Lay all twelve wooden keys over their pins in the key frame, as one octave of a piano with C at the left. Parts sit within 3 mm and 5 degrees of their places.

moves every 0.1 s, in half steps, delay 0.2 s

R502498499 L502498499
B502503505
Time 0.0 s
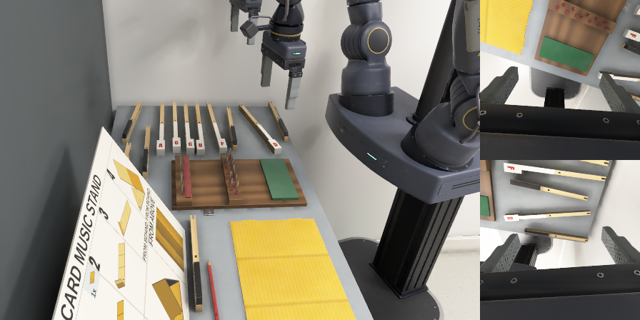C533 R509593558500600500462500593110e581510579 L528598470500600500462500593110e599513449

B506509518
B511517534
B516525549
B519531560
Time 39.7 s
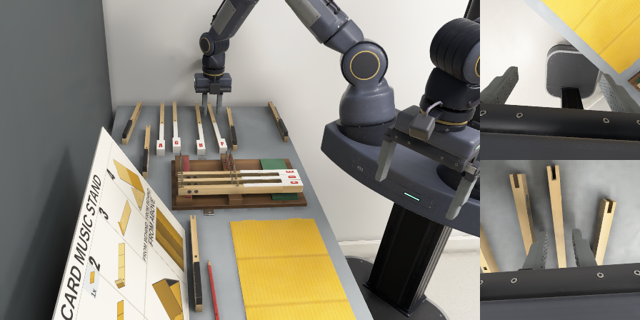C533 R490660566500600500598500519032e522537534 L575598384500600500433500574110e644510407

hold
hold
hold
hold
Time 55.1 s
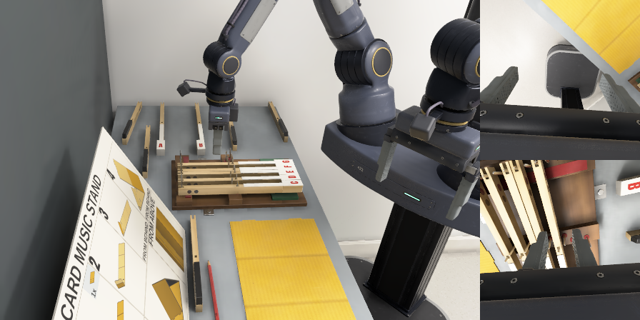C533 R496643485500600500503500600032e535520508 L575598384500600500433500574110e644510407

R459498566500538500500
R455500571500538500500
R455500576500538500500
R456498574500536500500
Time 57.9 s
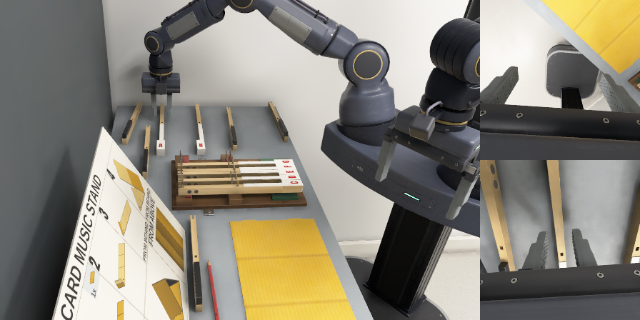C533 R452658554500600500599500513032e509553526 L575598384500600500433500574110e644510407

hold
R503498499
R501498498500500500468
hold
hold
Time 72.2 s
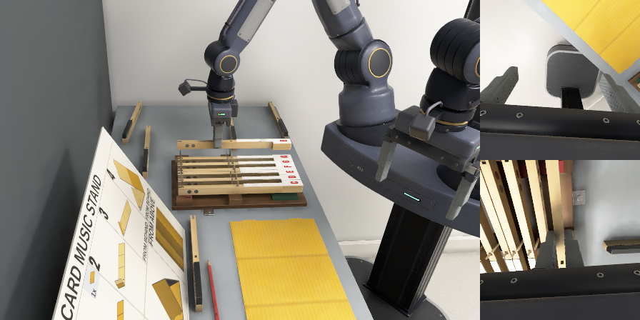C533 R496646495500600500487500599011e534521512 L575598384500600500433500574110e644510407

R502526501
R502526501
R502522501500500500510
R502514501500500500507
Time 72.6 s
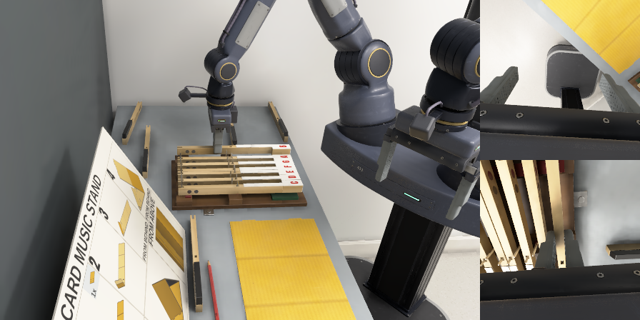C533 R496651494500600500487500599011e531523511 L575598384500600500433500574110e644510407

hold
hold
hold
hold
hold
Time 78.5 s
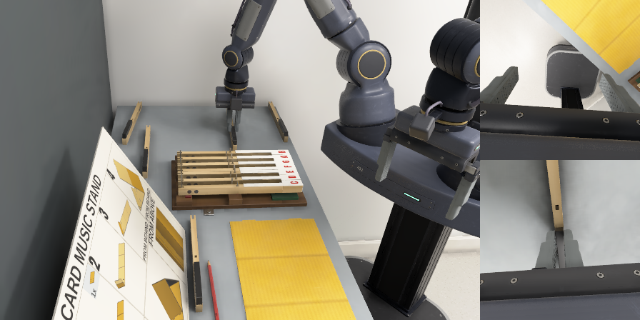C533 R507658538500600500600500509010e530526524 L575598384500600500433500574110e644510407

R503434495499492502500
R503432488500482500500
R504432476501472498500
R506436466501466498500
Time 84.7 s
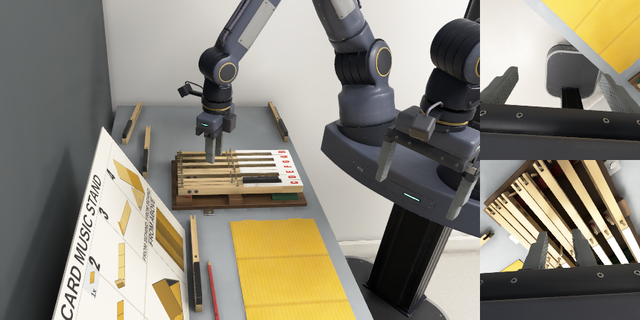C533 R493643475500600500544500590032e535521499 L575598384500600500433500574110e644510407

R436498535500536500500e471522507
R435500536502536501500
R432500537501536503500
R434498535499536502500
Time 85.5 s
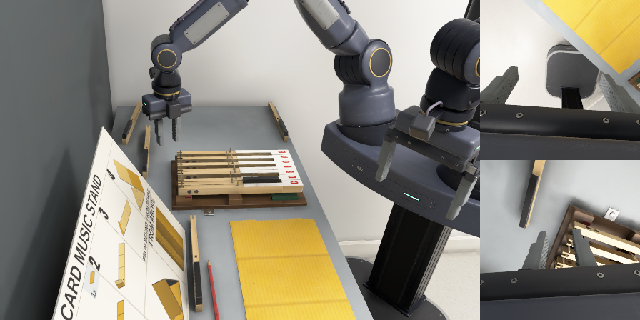C533 R463643490500600500586500551032e523532500 L575598384500600500433500574110e644510407

R456524523501536503500
R466536518500536500500
R478538514500530500500
R487530508501520503500
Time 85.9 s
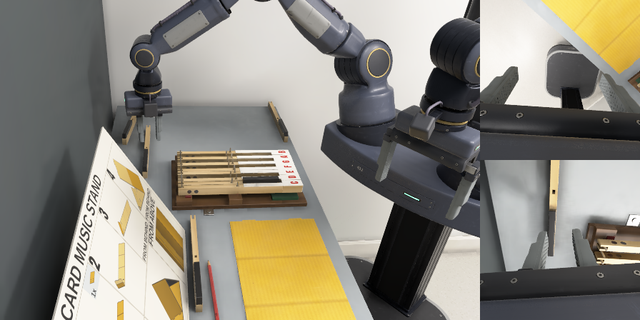C533 R451647496500600500597500526032e516540500 L575598384500600500433500574110e644510407

R495514504501510503500
hold
R503498499
hold
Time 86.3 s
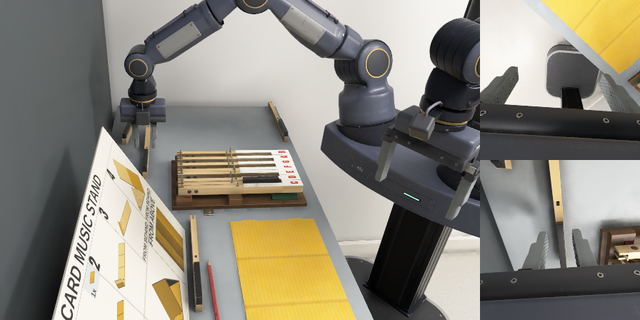C533 R449652498500600500599500512032e512547499 L575598384500600500433500574110e644510407

R503500499
R503510499
R503520499
R503524499
R503520499
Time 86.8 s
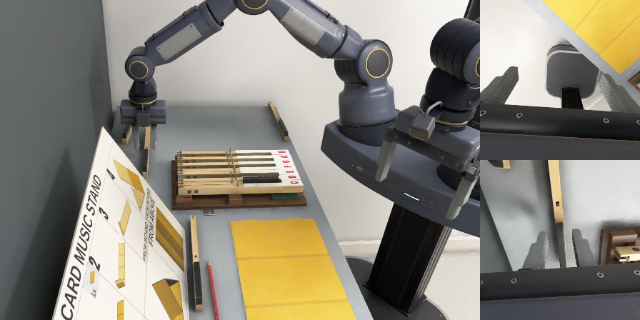C533 R449654498500600501599500513032e512547499 L575598384500600500433500574110e644510407

R502510501
R502502501
hold
R503498499500500500468
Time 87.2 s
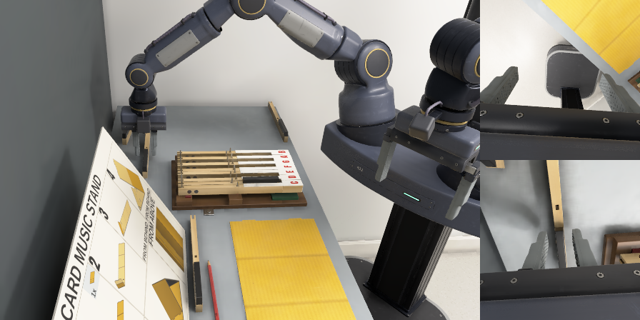C533 R449658498500600500599500513032e510550498 L575598384500600500433500574110e644510407

hold
hold
hold
hold
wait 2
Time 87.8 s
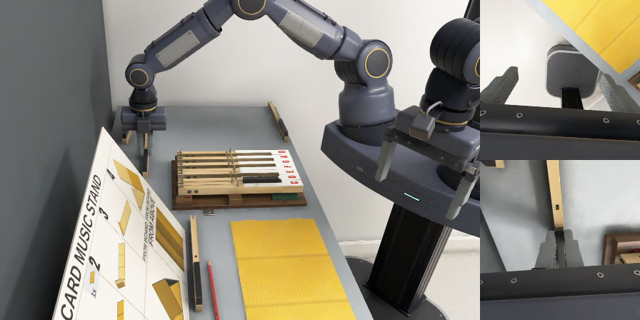C533 R449658498500600500599500513011e510550498 L575598384500600500433500574110e644510407

hold
R502472501
R503446499500498500500
R508434498500492500500
R515430496500484500500
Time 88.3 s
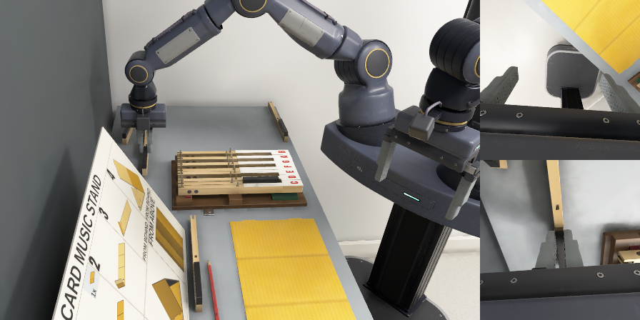C533 R448654498500600500599500513010e511549498 L575598384500600500433500574110e644510407

R523430491500474500500
R533434486500466500500
R545458482500462500500
R556484477501462498500
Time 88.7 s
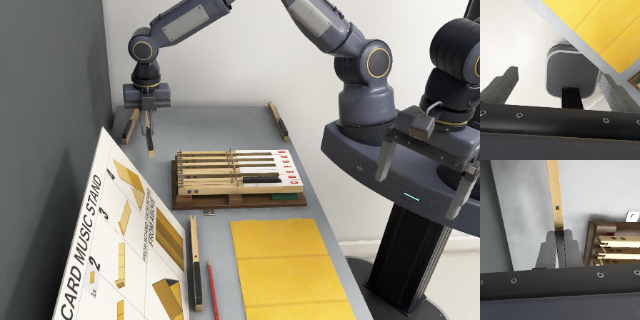C533 R452640497499600500596501528010e517539500 L575598384500600500433500574110e644510407

R563496474501464498500
R565498474500464500500
R569498472500462500500
R569498472500462500500
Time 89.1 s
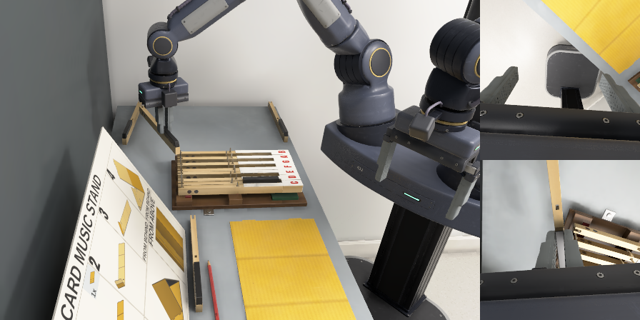C533 R464637491500600500584500554010e524530501 L575598384500600500433500574110e644510407

R569498472500464500500
R568498473500464500500
R566498472500464500500
R568498470501464498500
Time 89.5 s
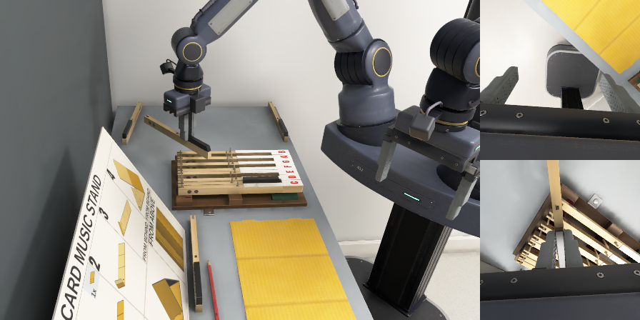C533 R479637485499600500565501576010e531523503 L575598384500600500433500574110e644510407

R569498472501464498500
R568498473500464500500
R568498473498462499500
R569498472498462499500
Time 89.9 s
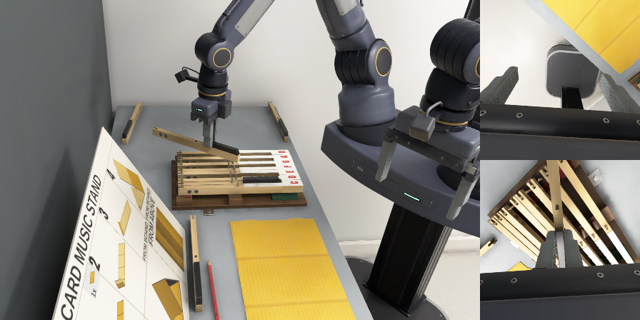C533 R494637479500600500542500591010e537519504 L575598384500600500433500574110e644510407

R565502474500464500500
R559504477500464500500
R548510482500462500500
R538514487500464500500
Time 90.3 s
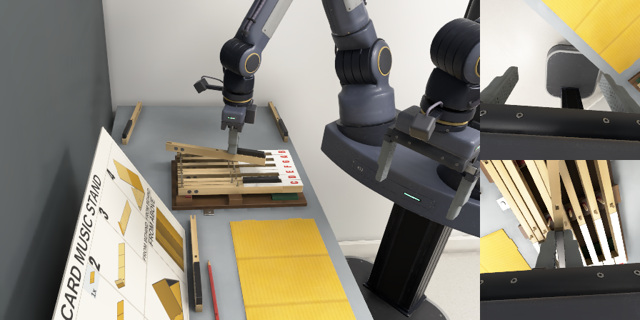C533 R508637473500600500515500599010e542516505 L575598384500600500433500574110e644510407

R525514491500470500500
R516510494500480500500
R508504498500490500500
hold
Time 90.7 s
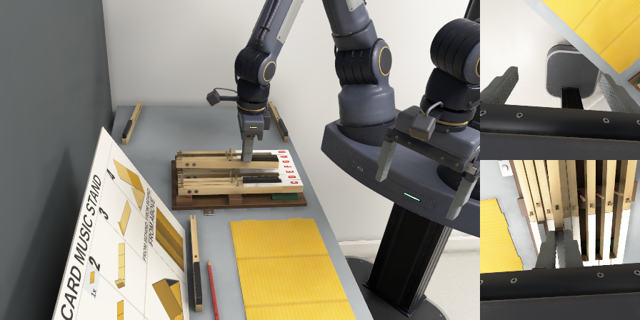C533 R515640469500600500489500599010e542516503 L575598384500600500433500574110e644510407

R502498501
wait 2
R502502501
R502506501
R502508501
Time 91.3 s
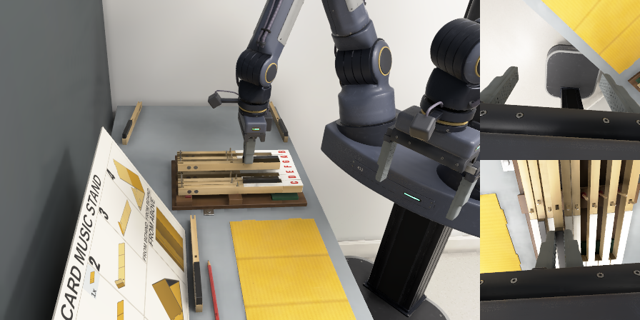C533 R515641469500600500487500599010e542516503 L575598384500600500433500574110e644510407

R502508501
R502512501
R502514501
R502520501
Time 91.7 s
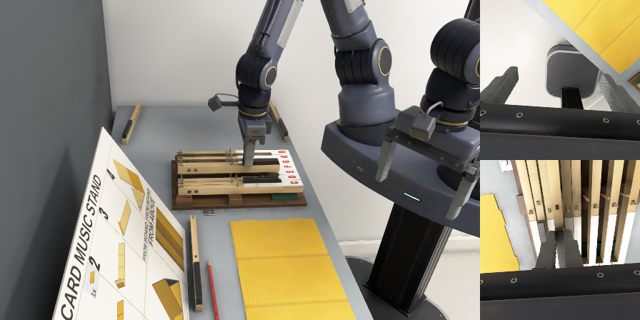C533 R515643469500600500487500599010e541517501 L575598384500600500433500574110e644510407

R502526501
R502528501
R502522501500500500510
R502512501500500500508
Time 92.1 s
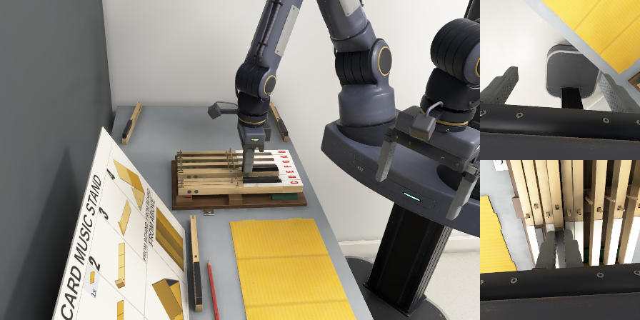C533 R515649469500600500488500599010e537520497 L575598384500600500433500574110e644510407

hold
hold
hold
hold
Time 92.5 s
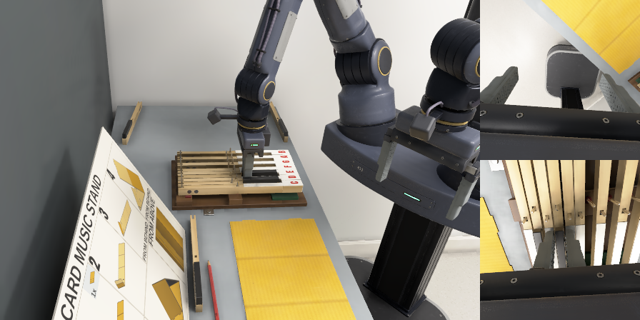C533 R515651469500600500488500599020e536521496 L575598384500600500433500574110e644510407

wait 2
R502468501e516486527
R500442500500500500508e531472544
R499456497499506502500e524480525
R498486489500516500500e507496497
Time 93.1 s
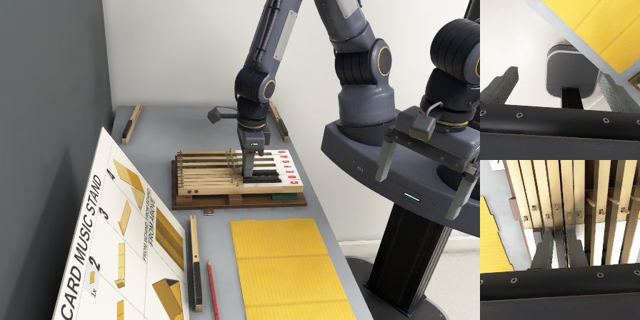C533 R515648469500600500488500599018e537520498 L575598384500600500433500574110e644510407

R494498477500526500500e497504479
R489500466500534500500e497506469
R487500455500536500500e495510461
R483498443500538500500
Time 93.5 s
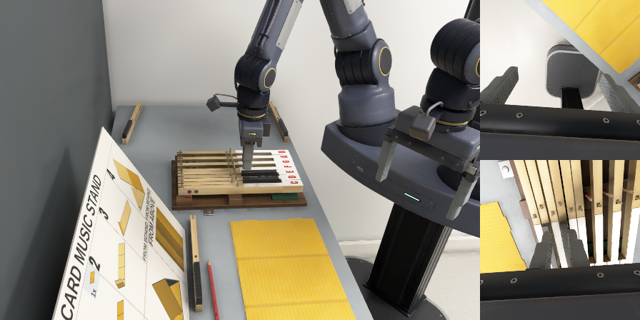C533 R514643467500600500499500600026e540517499 L575598384500600500433500574110e644510407

R480498436500538500500
R479500431500536500500
R477500427499536502500
R475498426499538502500
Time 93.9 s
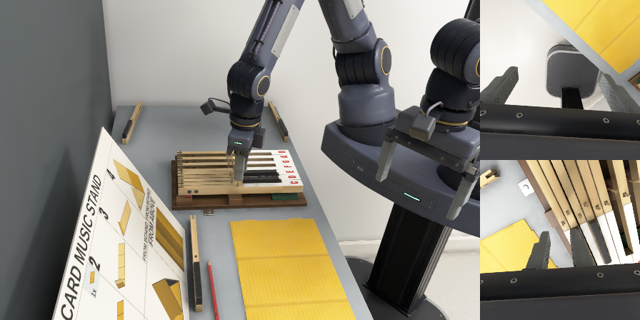C533 R510643455500600500527500596026e539520490 L575598384500600500433500574110e644510407

R477498430500538500500
R477498427500538500500
R477498427500536500500
R477498430499536502500
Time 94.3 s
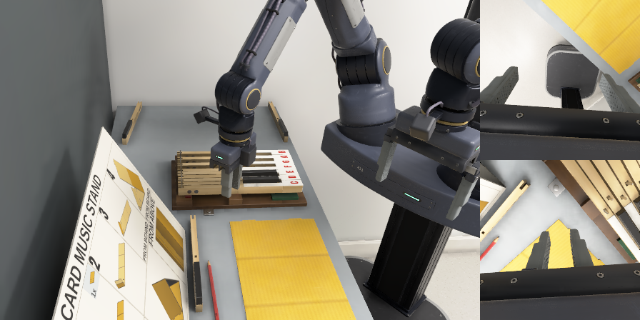C533 R505643439500600500553500584026e539525477 L575598384500600500433500574110e644510407

R475500429499536502500
R478500428499536502500
R477498430500536500500
R477498430500536500500
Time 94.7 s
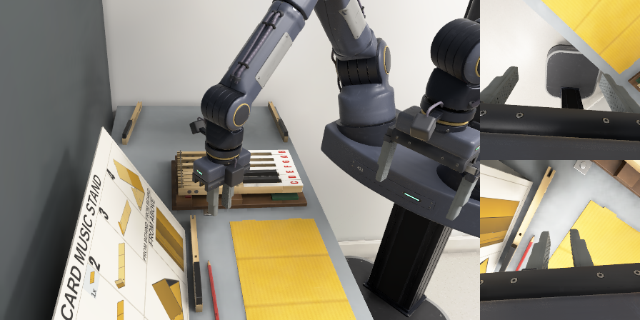C533 R498643420500600501577500564026e539535463 L575598384500600500433500574110e644510407

R478504435499536502500
R479510441499538502500
R483524450499538502500
R488538461499536502500
